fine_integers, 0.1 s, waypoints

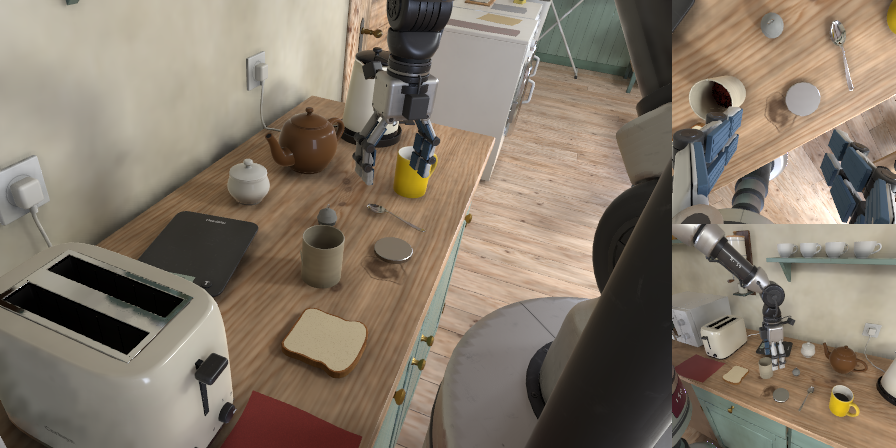R 532 -41 196, 0 1 -100, 0 -100 -1, 92. Camera -114 351 587, 75 -34 -57, -37 -93 7
53176,-4076,19556,-31355,-7,74,9184

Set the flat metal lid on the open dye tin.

54651,-6270,15461,-31416,2,-1,9183
